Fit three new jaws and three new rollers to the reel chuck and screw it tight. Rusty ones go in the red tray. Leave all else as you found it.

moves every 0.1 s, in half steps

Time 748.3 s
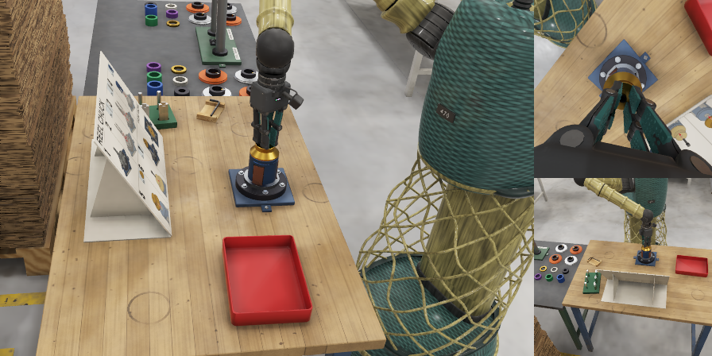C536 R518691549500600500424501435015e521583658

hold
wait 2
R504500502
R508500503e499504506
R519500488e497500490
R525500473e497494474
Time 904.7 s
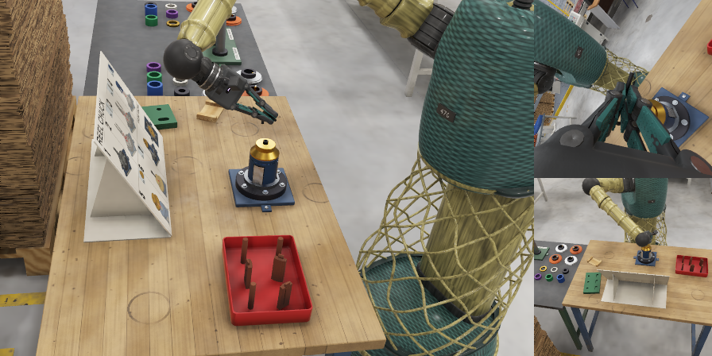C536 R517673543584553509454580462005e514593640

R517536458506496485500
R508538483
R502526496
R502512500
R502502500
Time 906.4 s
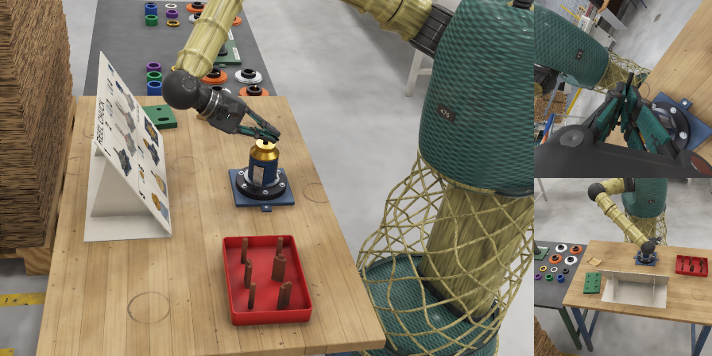C536 R519682539587547513460585465005e511601630

R500502502
R498502504
R498502504
R500504500510500503500
R502508496519500506500
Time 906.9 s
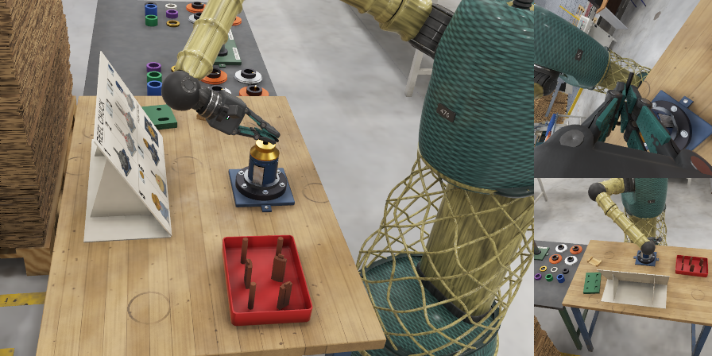C536 R519683539587547515459586469005e511600629

R503510494525500507500
R503512494527500509500
R503512494523500507500
R502510496519500506500
R502506498
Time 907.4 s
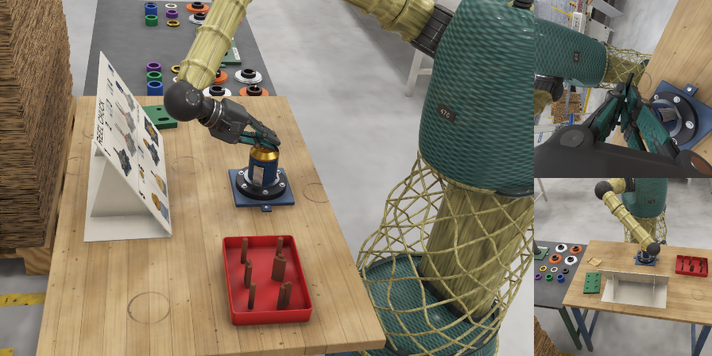C536 R519685537584548524454588486005e514597619

R500504500504500502500
hold
hold
hold
R502500500495498523500
R502500500487498546500
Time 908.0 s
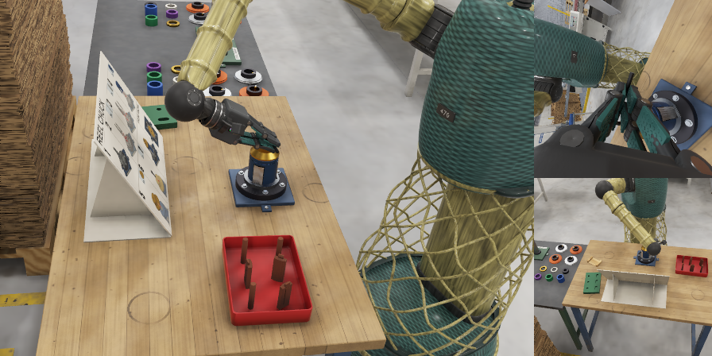C536 R519686537581554524448584486005e515594618

R504500502481500563500e541408543
R500500502480500569500
R498502500478500573500
R502502502479500575500
R504500502480498573500
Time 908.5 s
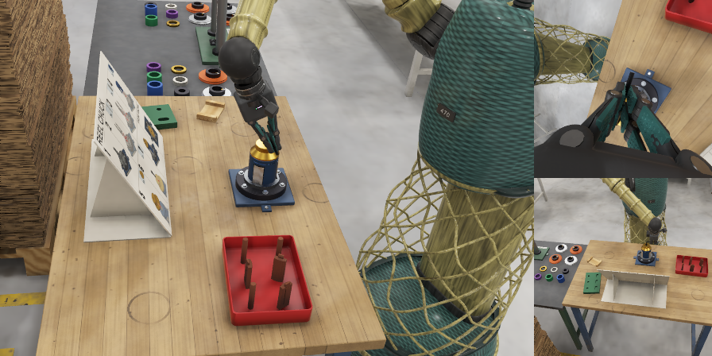C536 R521686537532594509409533475005e532566628

R502498502483502564500
R488496499493522539500e575430473
R476496499502544514500e539468469
R466498500504556502500
R466498502504558502500
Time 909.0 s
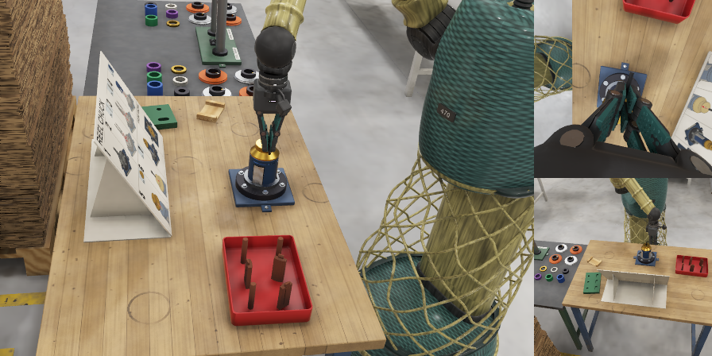C536 R518686537504600499400504499005e547551624

R468498506504556504500
R469500510504556504500
R467500514504558502500
R470500518506560501500
R472502519506560501500
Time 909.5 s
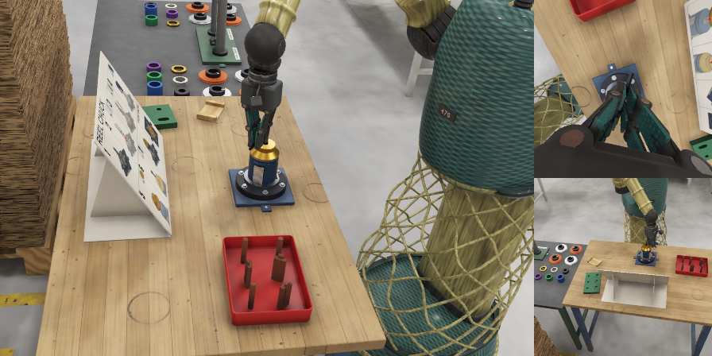C536 R512685539502600497412503548005e553546618

R473502523506558499500
R475502527506560499500e523488473
R477502529506560499500e527488471
R482504532506560499500e530488468
R486504534506560499500e530488466
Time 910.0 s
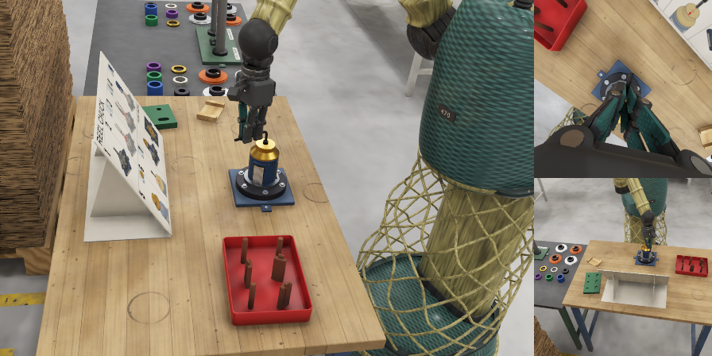C536 R508685543501600496447504585005e560543613

R488504536506560497500e530488466
R492504535506558497500
R495504529506540497500
hold
hold
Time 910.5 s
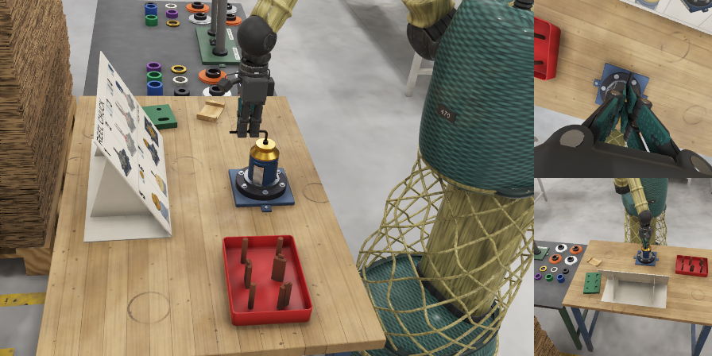C536 R506685547500600497479503598005e565540608

hold
hold
R500504520504516496500
R499504524504526496500
R501504524504526498500
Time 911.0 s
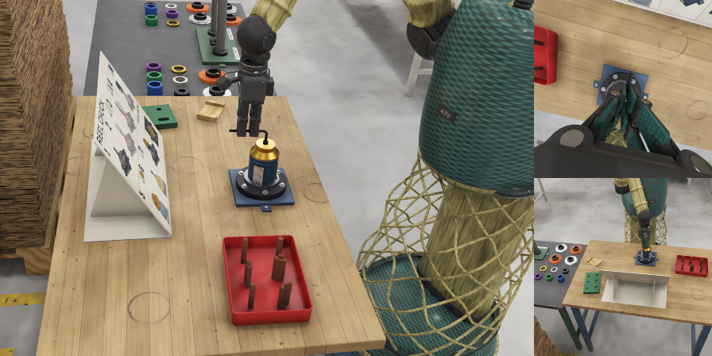C536 R506685548500600496488504599005e566540607

R501504524506522497500
R503504522506520497500
R503504522504518498500
R503504522504518496500
R503504522504520496500
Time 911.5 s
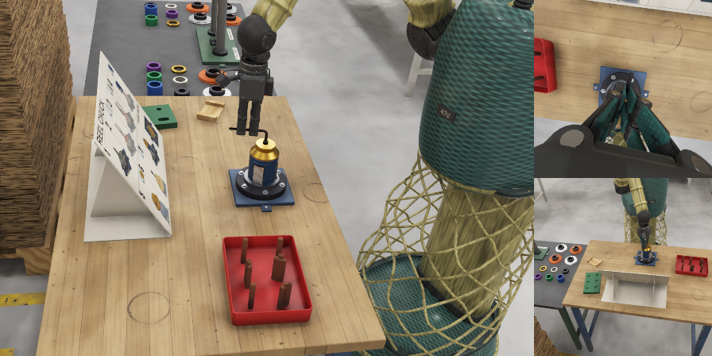C536 R506685549499600496499504600005e568539605

R505504522504520498500
R505504522504520498500
R505504522504520496500
R507504521504520496500
R507504521504518498500
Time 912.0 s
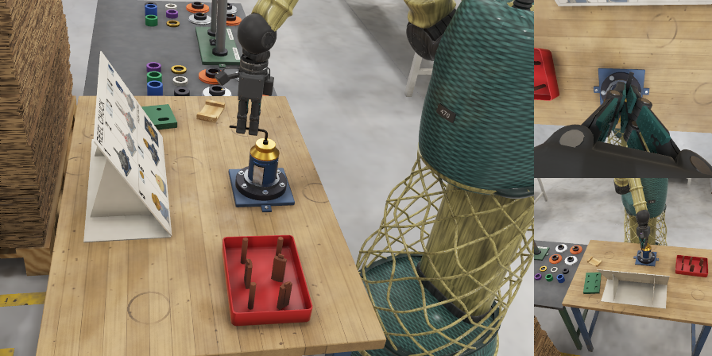C536 R506685551499600496510504599005e570539604

R507504521504518498500
R507504521504516496500
R506504519504514496500
R506504519504514496500
hold
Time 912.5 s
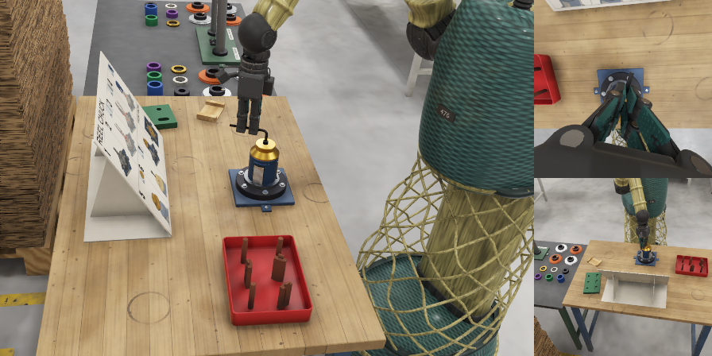C536 R506685551499600496516504599005e571538603

R506504519504512498500
R508504519504514498500
hold
R508504519504512496500
R508504519504514496500
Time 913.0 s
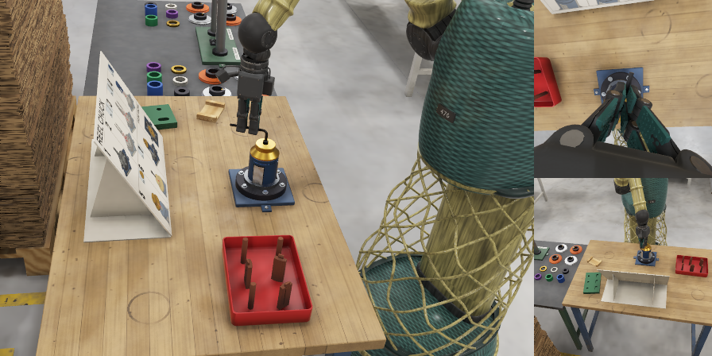C536 R506685552499600496519504598005e572538603

hold
R508504519504512496500
R508504519504514496500
R500498504500500500500
hold
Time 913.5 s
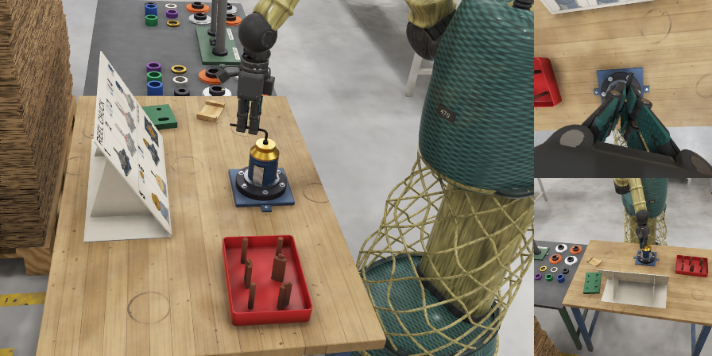C536 R506685552499600496519504598005e572538603

hold
hold
R501498506
R502498504
R500498502500498500500
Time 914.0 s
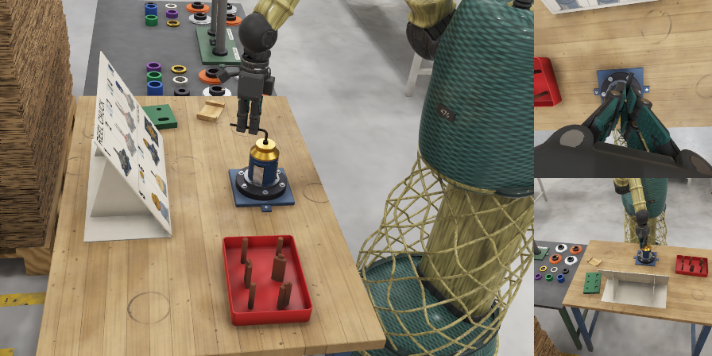C536 R506685552498600496518504598005e572538603

R502498496500488500500
R501498494500484500500
hold
hold
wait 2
R502500498
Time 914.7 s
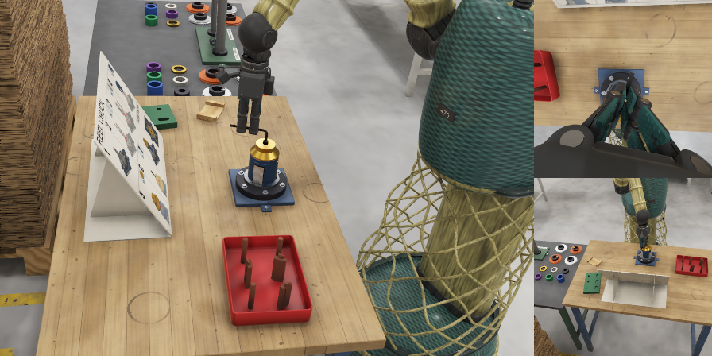C536 R506685551498600496510504599005e571539604

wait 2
R502498498
R502494498
R502492498
R502486498
R502470500500500498500
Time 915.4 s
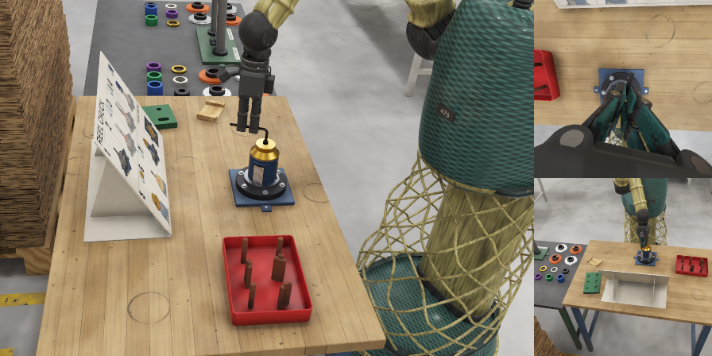C536 R506683551498600496510504599005e572538604

R499458508502496498500
R491466543506486499500
R481486579510474501500
R473512600514464500500
R472532606518458502500
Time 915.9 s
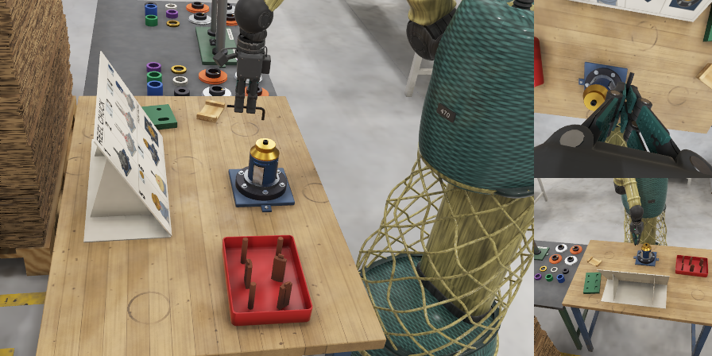C536 R503678565499600502492498600005e572535614

R472540606521452506500e477508523
R474538604523448507500
R474538608523446509500
R472538608521442512500
R472538606520442514500
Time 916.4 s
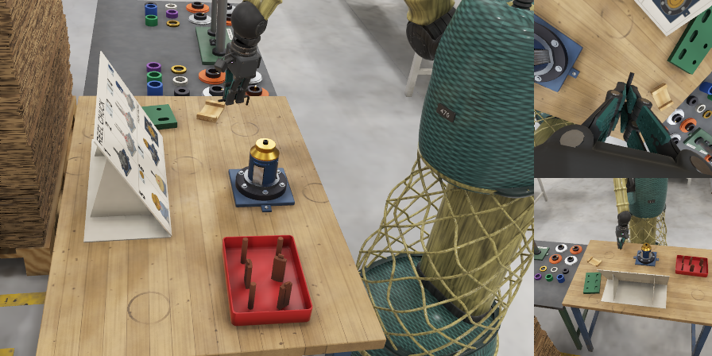C536 R495689594488598518447478582005e567537619

R472538606520442518500
R474538606518444520500
R474538604514446518500
R474538602512450517500
R477542599510456517500e480566349
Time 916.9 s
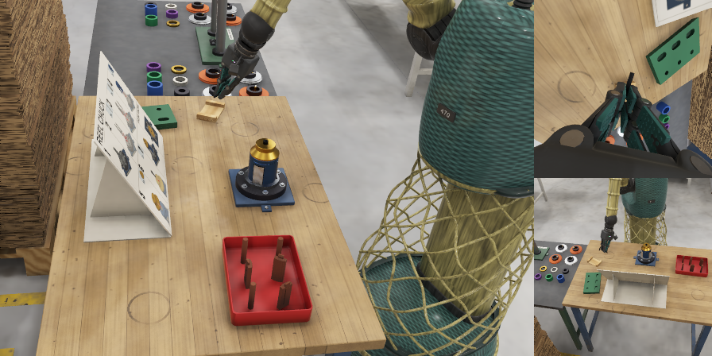C536 R487700623463591518419459543005e565542604

R480548585508462515500e460592350
R482552567506470513500e443606376
R489552544503482510500e447594412
R494542521503492506500
R500522504
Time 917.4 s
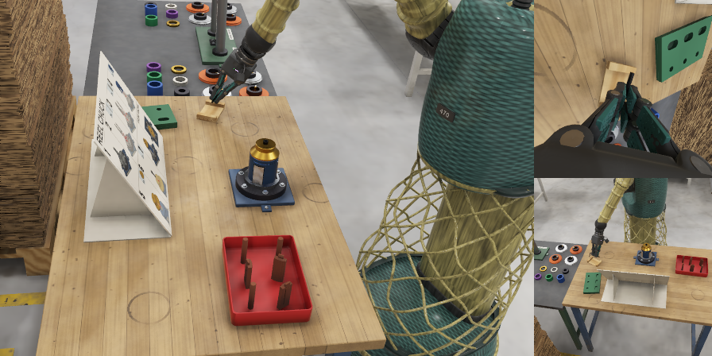C536 R484712639452587511416451522005e553563578

R502506498
hold
hold
hold
hold
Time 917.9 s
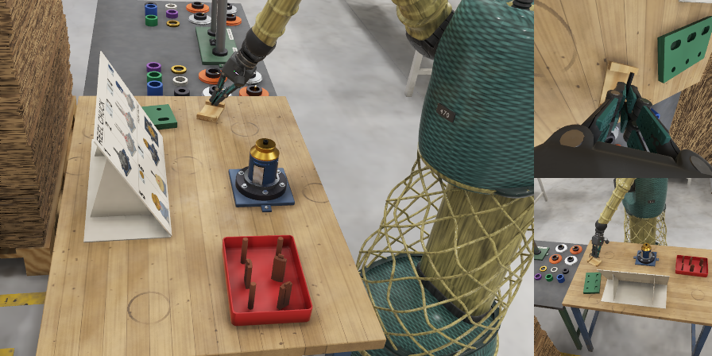C536 R484714639451587512416450522005e552565577

R490502499500498500500
R480506502
R484512502
R496514498
R508514497500498502500
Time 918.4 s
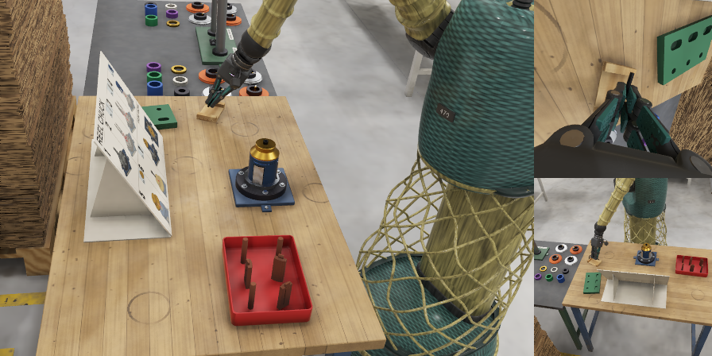C536 R481716639452587511416450521005e550567578

R514514496
R514520496
R512526497
R508528499498500498500
R504524500
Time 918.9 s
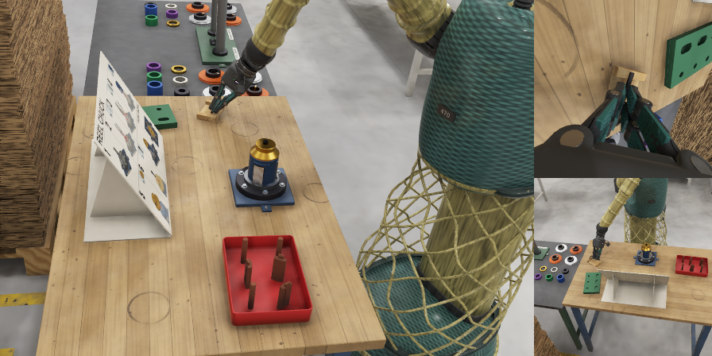C536 R484721638450586512416449519006e548574571

R502514500
R502506500500498498510
R502500500500498500509
hold
hold
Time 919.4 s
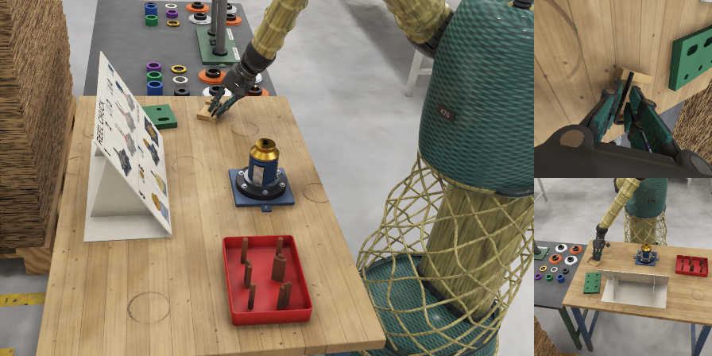C536 R484723638451586511416449519015e547576570

hold
hold
R500500500
hold
R498500500
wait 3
